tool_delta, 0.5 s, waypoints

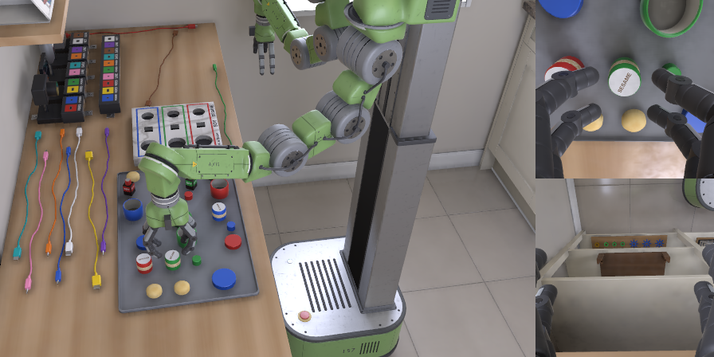R 17 1161 1959, 0 100 0, 17 0 -98, 126, tips 18 -74 147, 18 74 147, -18 74 147, -18 -74 147. L -195 1084 986, 0 100 0, 98 0 17, 43, tips 18 30 147, 18 -30 146, -18 -30 146, -18 30 146. Base. Camera 1157, 2 66 75, 100 -3 0

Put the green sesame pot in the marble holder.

R500500500500500500500 L500499522500500500492t500495500i500504500m500504500r500496500 B500500500
